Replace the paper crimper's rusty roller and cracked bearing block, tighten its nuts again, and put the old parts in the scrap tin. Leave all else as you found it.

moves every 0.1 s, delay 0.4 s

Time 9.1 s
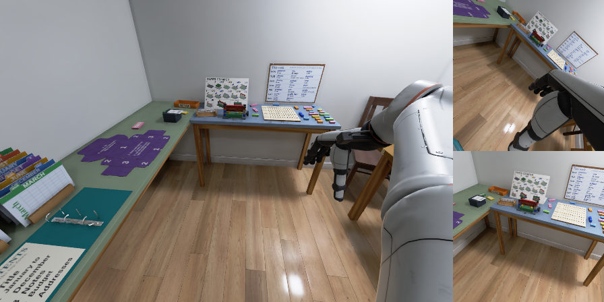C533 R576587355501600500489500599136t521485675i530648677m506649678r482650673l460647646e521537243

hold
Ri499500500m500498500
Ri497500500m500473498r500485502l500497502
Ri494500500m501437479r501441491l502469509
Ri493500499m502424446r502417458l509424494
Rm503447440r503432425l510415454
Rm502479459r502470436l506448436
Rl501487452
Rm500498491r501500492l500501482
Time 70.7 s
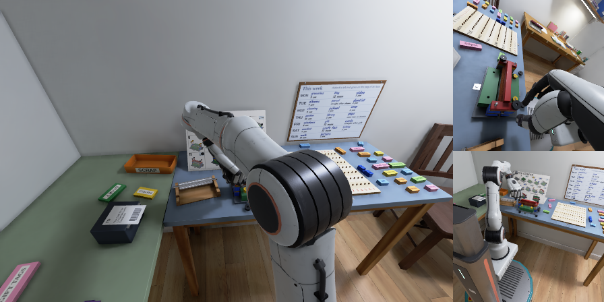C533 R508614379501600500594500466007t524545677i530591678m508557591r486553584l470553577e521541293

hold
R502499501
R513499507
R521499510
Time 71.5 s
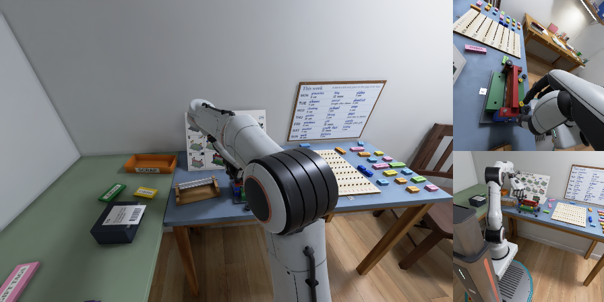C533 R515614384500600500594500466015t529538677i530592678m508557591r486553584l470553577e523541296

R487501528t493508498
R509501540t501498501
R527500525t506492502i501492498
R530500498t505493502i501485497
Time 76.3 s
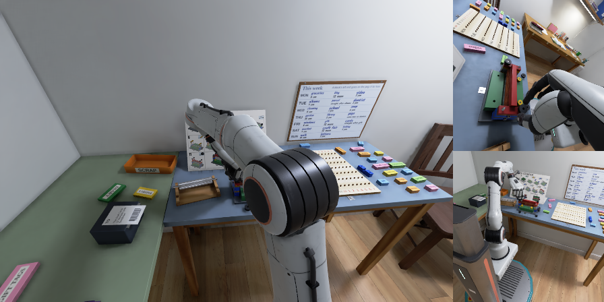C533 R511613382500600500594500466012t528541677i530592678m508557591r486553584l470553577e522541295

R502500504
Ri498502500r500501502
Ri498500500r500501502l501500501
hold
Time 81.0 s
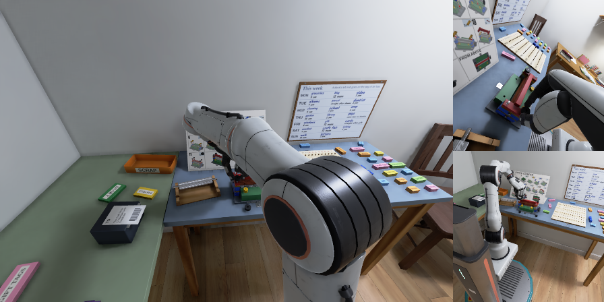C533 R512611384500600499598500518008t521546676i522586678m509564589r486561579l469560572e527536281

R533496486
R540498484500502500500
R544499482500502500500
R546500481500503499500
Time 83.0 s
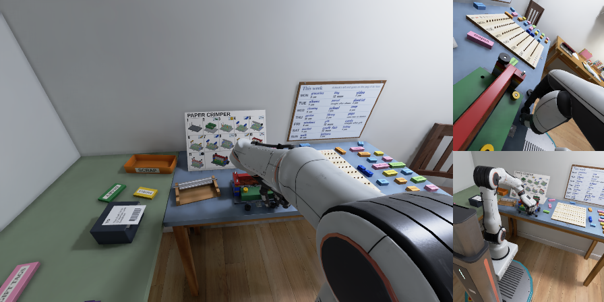C533 R548636370500600500599500510008t521546676i522586678m509564589r486561579l469560572e536534267

R500498500i500501500
Rt500499500i500502500
R501497499t500499500i500502500
R501495499t500498500i499503500
R500492500t500492500i499509500m500498506r500498505l501498504
R500490500t500494500i499507499m500499505l500498504
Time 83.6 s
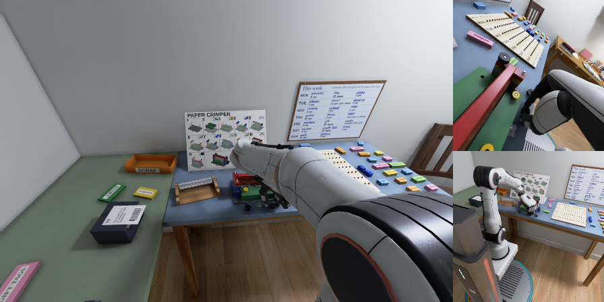C533 R548636370500600500599500510011t521544677i522587679m509564589r486561579l469560572e536534267

R500484500500501500500m499498511r500496506l501497508
R500477499500502500500i500501500m499500506r500498507l500499505
R500467500500505500500m500501506r500499506l501500504
R500460501499509500500m500500503r500501505l501500502
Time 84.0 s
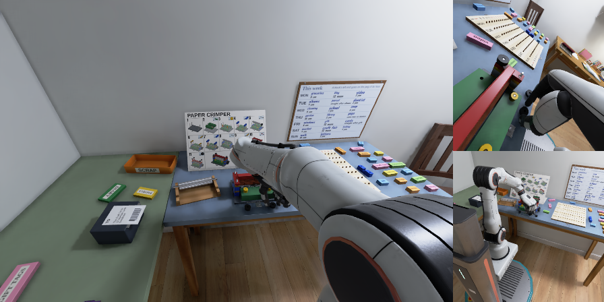C533 R548633370500600500599500510018t521539677i521594679m509563592r486559582l469558574e536534266

R501454506499512500500m500500503r500500503l501500502
R502455513499513500500m500500503r500500503l500500502
R505471529499513500500m500500503l500500502
R507487545499513500500m500500503l500499502
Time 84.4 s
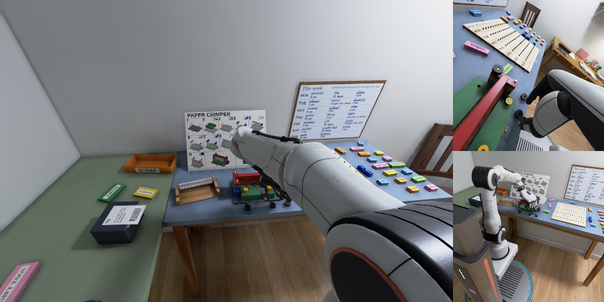C533 R548621370500600500600500504022t521537676i521597678m509563600r486557590l469557581e536534265

R508499552499513500500
R508504550500513499500l501499501
R507513536501510499500
R505521523501508500500
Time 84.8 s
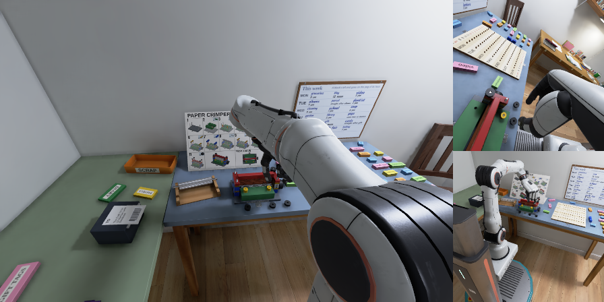C533 R549605379500600500599500485021t521537676i521597678m509562604r486557594l469556583e533536281

R502521510
R501516503
R501508500
hold
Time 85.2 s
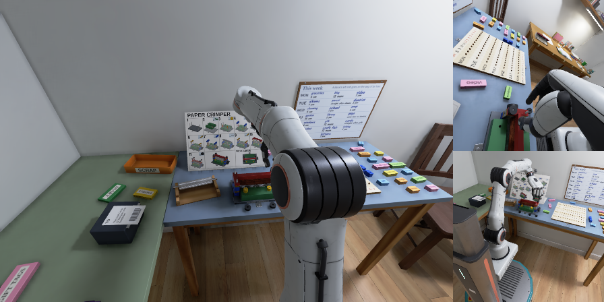C533 R552609397500600499595499468021t521537676i521597678m509562605r486557594l470555585e531543302

hold
hold
Rt507503501i506495500m499495492r499497491l500498493
Rm498498489
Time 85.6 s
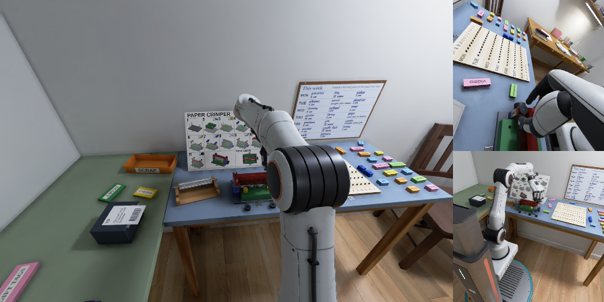C533 R552615399500600499594500466021t521537676i521597678m509562605r486557594l470555585e531544303

Rt506503500i506496499m499498489r500497492
Ri503498500m500499493r500499496l501500498
Rm500498496
Ri501500500
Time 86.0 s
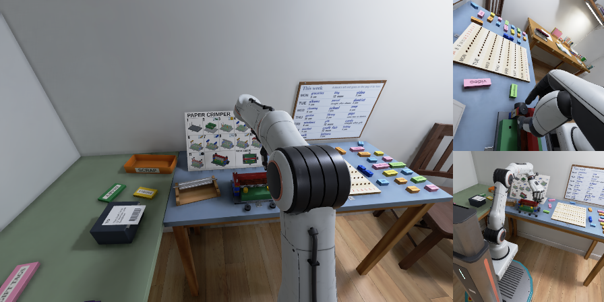C533 R552615399500600500594500466015t527539677i526593678m508559598r486554587l470554579e531544303

hold
hold
hold
R512499507
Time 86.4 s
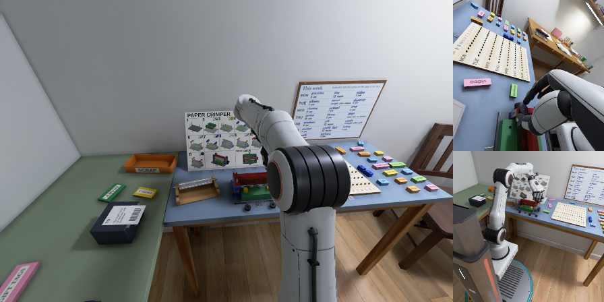C533 R552615399500600500594500466012t529541677i530591678m508557590r486553584l470554577e531544303

R521499510501501500500
R510500488
R490499465t500502500
R474498473t492508499
R471499499t483519497
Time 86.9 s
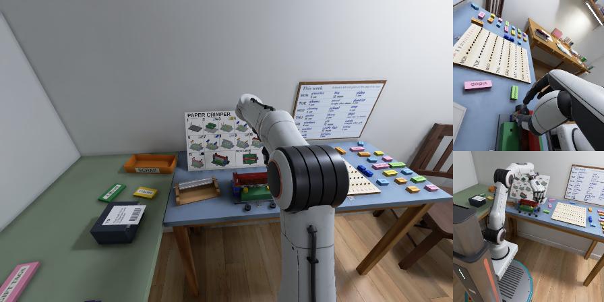C533 R556615402500600500594500465014t529539677i530591678m508557590r486553584l470554577e533545305

R487500528t488513497
R509501540t491506498
R527501525t504495501i501492499
R530501497t508491502i501486497
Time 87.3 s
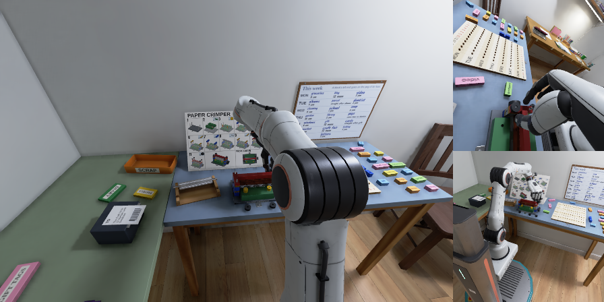C533 R548614395500600502594500465009t527544676i530591678m508557590r486553584l470554577e531542299

R514497470t508492502i500497499
R491497458t506495501i500502500
R474499473t496502500
R471499499t490514498i500503501
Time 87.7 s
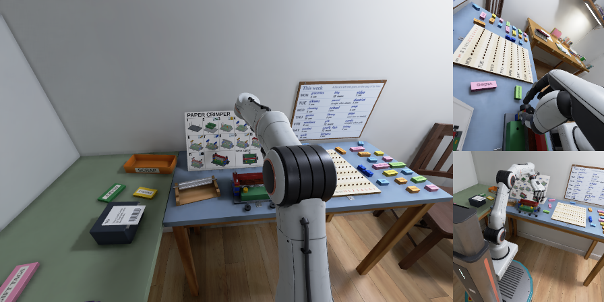C533 R556615403500600499594500465008t525544676i530589678m508557590r486553584l470554577e532546307

R488500528t492510498
R510501540t497504499
R527501526t503497500i501493499
R529501497t504495501i500487497
